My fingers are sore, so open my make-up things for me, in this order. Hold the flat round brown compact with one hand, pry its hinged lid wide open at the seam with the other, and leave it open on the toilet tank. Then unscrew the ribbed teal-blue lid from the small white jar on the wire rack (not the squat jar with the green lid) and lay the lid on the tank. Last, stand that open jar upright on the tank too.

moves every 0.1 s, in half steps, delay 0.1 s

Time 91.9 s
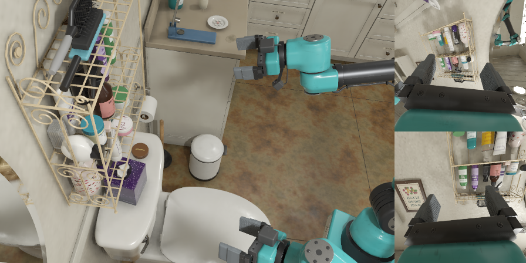C553 R539667435406531514488509401094 L533700325417531546445461426094

hold
R494530500484506495500 L506526505480506508500
R483574499457518488500 L512568513448516520500
R475604499441528485500 L514588519427524529500
R473610500436532484500 L512582517423526534500
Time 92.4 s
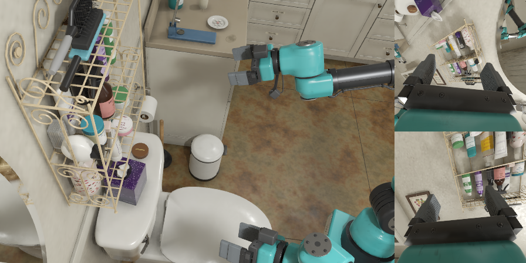C553 R536677435409539515479489403094 L535709327417534544445439444094

R471608502437536486500 L506570519426528537500
R470610505436540484500 L501560523429530541500
R469610507436544484500 L498550528432530544500
R467604508439546485500 L493542533435532547500
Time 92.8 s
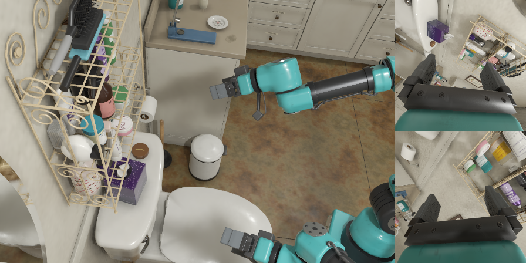C553 R530701436419556516451450428094 L536724331416532544463407498094

R462606512440552487500 L491538545436534551500
R460602512441556487500 L489534552439536552500
R457602515444556488500 L488532562442538556500
R452598515446558489500 L488532571446540556500
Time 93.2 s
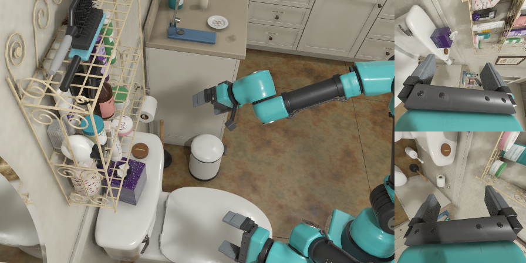C553 R521724439431571517427434481094 L534732342418522553507412547094

R450594515449558491500 L487538581452540556500
R447592512453558491500 L486544590457542559500
R446594514456558493500 L485552595464544559500
R446592514458556494500 L484562591471542557500
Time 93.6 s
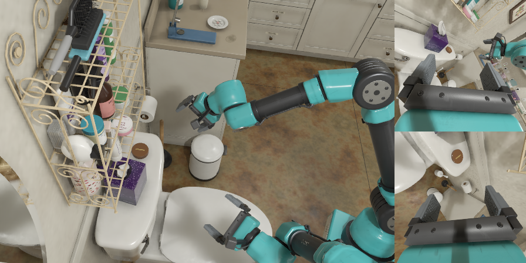C553 R509747442445582515430445545094 L531742363434507574563453561094

R444594515461556495500 L481572587479540555500
R443590513463556497500 L481580575486536548500
R443592511463556497500 L477590561493532544500
R445592511465556496500 L475596549500530540500
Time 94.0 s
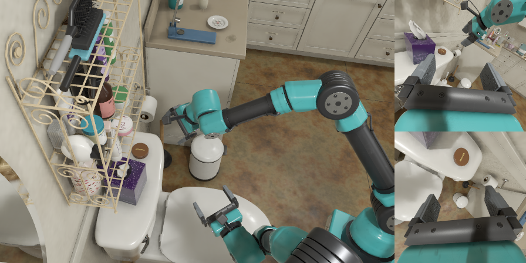C553 R498765445452587512453463580094 L528757378453497588588485546094

R445594511468554497500 L480574529502520529500
R449592509468552499500 L490532509502508512500
R450594509468552499500
R452596508470552499500
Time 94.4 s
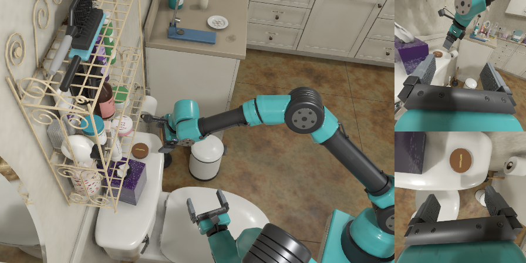C553 R486785448458590508490487599094 L525769384466489593594500535094

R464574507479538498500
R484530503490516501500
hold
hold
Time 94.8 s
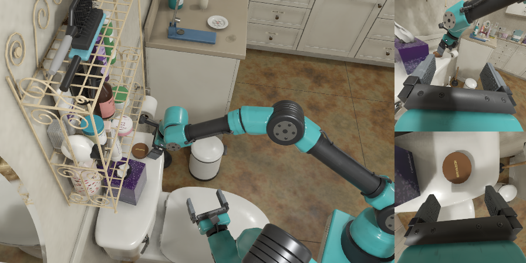C553 R480797449460591505512500599094 L525769384466490593594500535094

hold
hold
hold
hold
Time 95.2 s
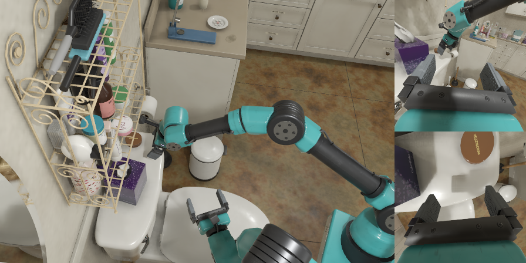C553 R480797449460591505512500599094 L525769384465490593594500535094

R477504515502502508496
R457508530503506516492
R450514534503508518500
R448510537503506518500
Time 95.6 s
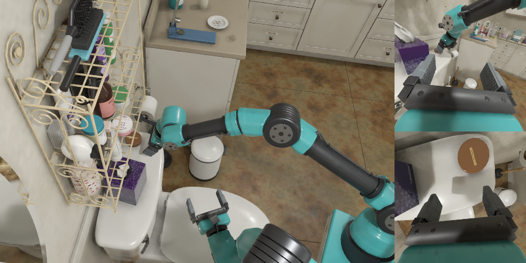C553 R473799454452587508516500599086 L525769384465490593594500535094

R448510537503506518500
R448510537504506520500
R448510535504506520500
R454510533503508518497
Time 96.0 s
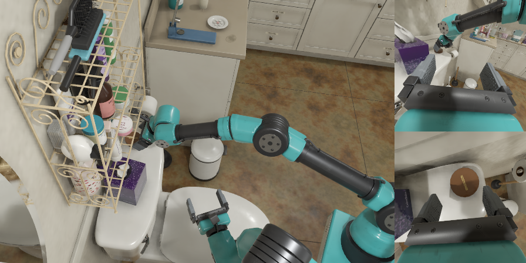C553 R463801461442581512519499598086 L525769384465490593594500535094

R473506521
R490502509
R498498501501500502500
hold
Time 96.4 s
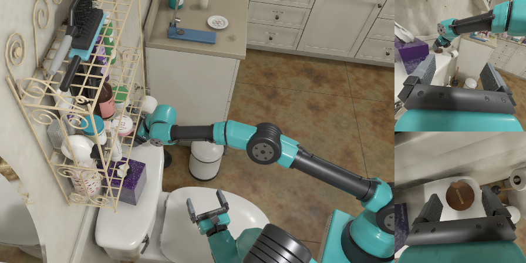C553 R458802465438577514522500598083 L525769384465490593594500535094

R500500500
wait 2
R489508504501500502500
R480518504499500504500
R484528501
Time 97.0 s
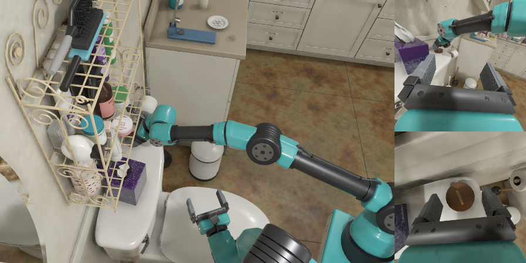C553 R457802465437576515522500598083 L525769384465490593594500535094

R488524502501500502500
R494518500
hold
hold
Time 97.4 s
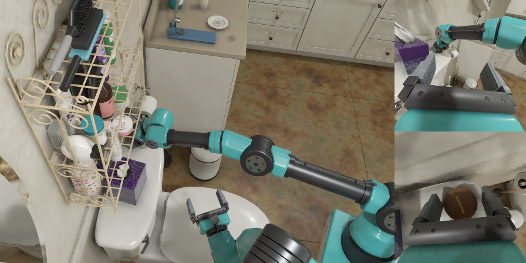C553 R454807465436575514522500598083 L525769384465490593594500535094

R500500500500500500493
hold
R500500500500500500493
hold
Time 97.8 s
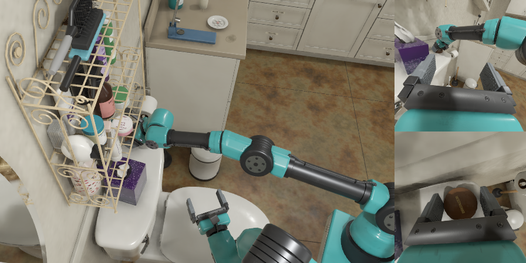C553 R454807465436575514522500598076 L525769384465490593594500535094

R500500500500500500493
hold
R500500500500500500493
hold
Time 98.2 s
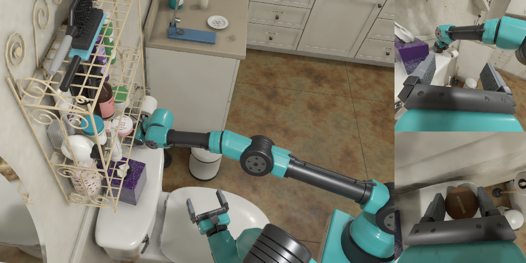C553 R454807465436575514522500598065 L525769384465490593594500535094

R500500500500500500493
R500500500500500500504
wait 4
R510482497 L501500502501498498500
R522462491500498500500 L502500501503496495500
R535452472501490496500 L504500501503496495500
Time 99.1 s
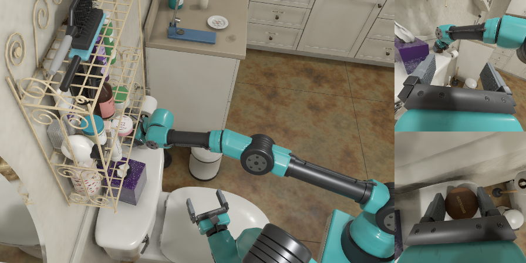C553 R456805465436575515522500598065 L525769384464490593593499536094

R544460447501482491500 L502500501503496495500
R551458434503478491500 L502500501503496495500
R556458431503474489500 L503500503503496495500
R554462429503474489500 L502500501503494495500
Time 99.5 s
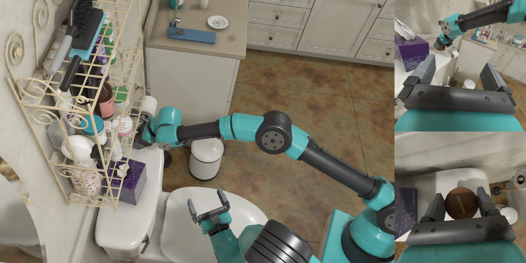C553 R466795453438578508508497600065 L526769384461489592592494538094

R555460427503474489500 L502498501503494495500
R555460427503474489500 L502500501503496495500
R556460431501476489500 L503500503503496495500
R556460431501480489500 L503500503503494495500
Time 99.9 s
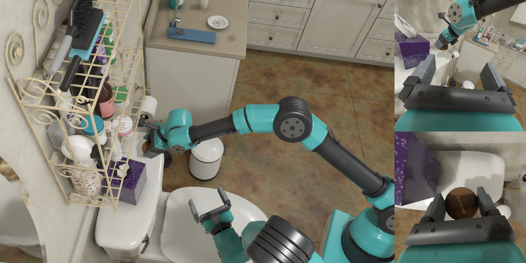C553 R476788439443582499491495599065 L526769385458489590591490541094

R559458434501484491500 L502498501503496495500
R560458436501488496500 L502500501503496495500
R563458439 L502500501503494495500
R562460441499498498500 L502500501502494493500
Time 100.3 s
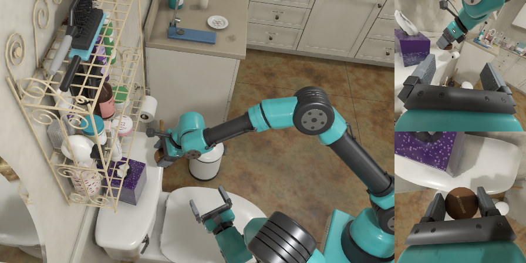C553 R489779424448585493479495598065 L527769385455489588589486544094

R562458441 L504500501502496493500
R563456441
R564458443 L501500502
R563456441
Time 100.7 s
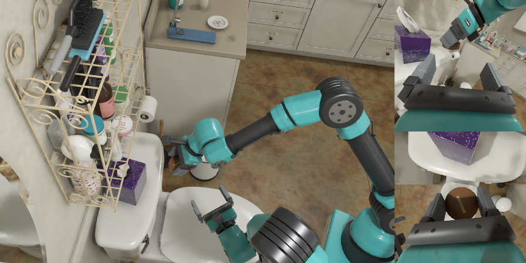C553 R504769410449586493478495597065 L528769385451490587587482546094

R562458443
R544470459
R519488481
hold
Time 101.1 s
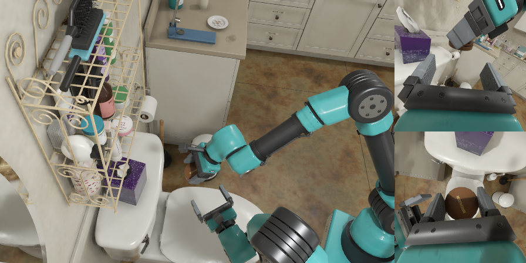C553 R515761400449585493478495597065 L528769385451490587587482546094

R498500501
hold
L492498515
L482498537
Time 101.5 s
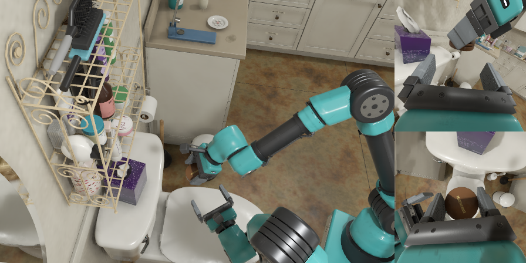C553 R515761400449586493478495597065 L527769386451490587587482546094

L477498547500498500500
L473496550500498500491
L478496544
L480498537
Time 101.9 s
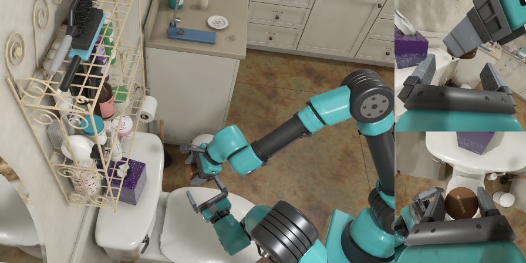C553 R515761400449586493478495597065 L523768395451490586586482547093

L483500532500500500495
L483500528
L489500520
L496500507
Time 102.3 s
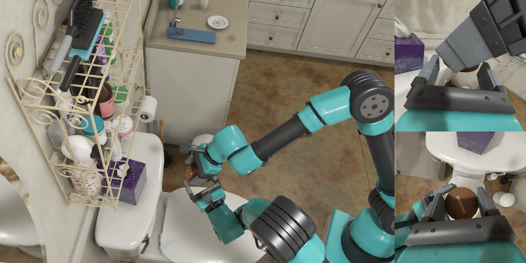C553 R515761400449586493478495597065 L519768403451489586586482547080

hold
L500500500500500500491
hold
L500500500500500500491
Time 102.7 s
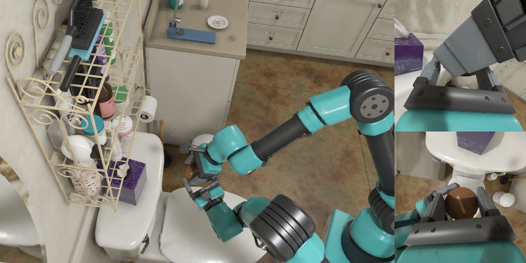C553 R515761400449586493478495597065 L518768403451489586586482547071

hold
L500500500500500500491
hold
hold
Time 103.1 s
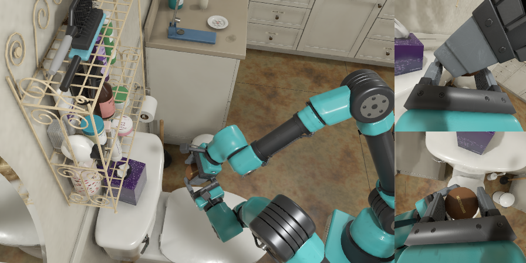C553 R515761400449586493478495597065 L518768403451489586586482547067

R500500500500500500511
hold
hold
hold
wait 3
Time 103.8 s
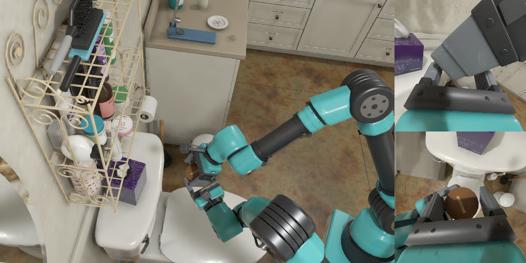C553 R515761400449586493478495597076 L518768403451489586586482547067

hold
R500500500499498498500 L500500500499502502500
R498498501500492492500 L499500498495510510500
R497494497500486485500 L498500499493516517500
R498492494499484484500 L498500499490518522500
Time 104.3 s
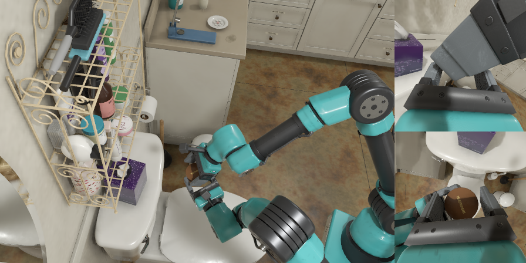C553 R515761400451587491476496597076 L518768403454489588588486545067

R498494494499484484500 L498500499491516519500
R499498496 L499500496495510512500
L499500498
hold
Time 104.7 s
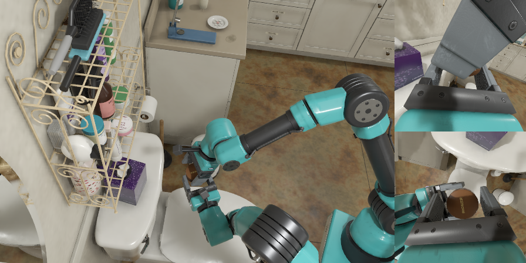C553 R515760399462591486465500594076 L518768403465489593594500535067

hold
R503498495
R504498493499500498500
R502496493
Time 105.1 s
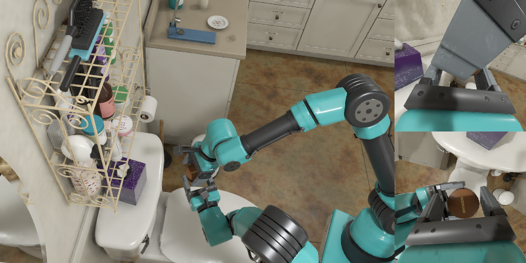C553 R515760398462591486465500594076 L518768403465489593594500535067

R501494496
R501486498
R503478495
R503472491
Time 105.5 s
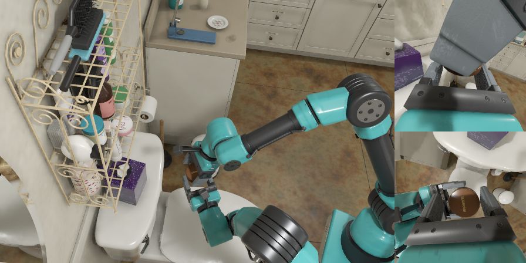C553 R515758398462592486465500594077 L518768403465489593594500535067

R505470488
R505470484
R509470481
R509470476
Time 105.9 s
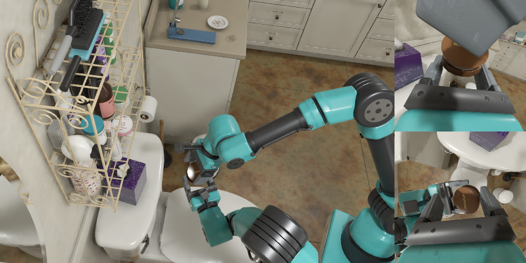C553 R516751395462592486465500594077 L518768403465489593594500535067

R510474472
R511478467
R513480467
R510486472
